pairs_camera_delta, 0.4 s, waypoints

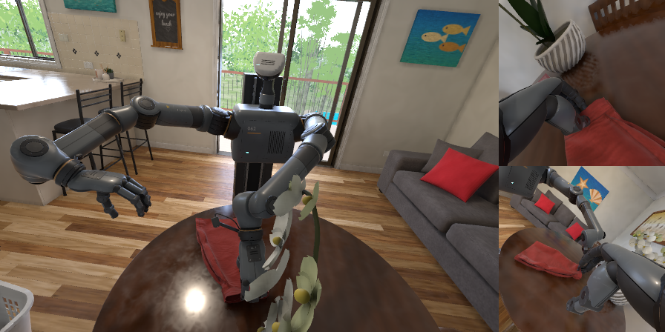R -307 109 573, 27 85 45, 96 -26 -8, 72, tips 16 3 123, 28 91 124, 6 91 124, -17 91 121. L -11 325 587, -9 88 47, -24 -48 85, 9, tips 17 -35 123, 25 -60 125, 6 -60 124, -14 -59 121. Camera 1327, 9 -89 -45

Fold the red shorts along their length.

R: position x=+0 y=+0 z=+0 thumb thumb_x=+0 thumb_y=+0 thumb_z=+0 index index_x=+0 index_y=-1 index_z=+0 middle middle_x=+0 middle_y=+0 middle_z=+0 ring ring_x=+0 ring_y=+0 ring_z=+0 | L: position x=+1 y=-3 z=+0 grip=+15 thumb thumb_x=+0 thumb_y=+10 thumb_z=+0 index index_x=+1 index_y=-10 index_z=+0 middle middle_x=+0 middle_y=-10 middle_z=+0 ring ring_x=-1 ring_y=-11 ring_z=+0
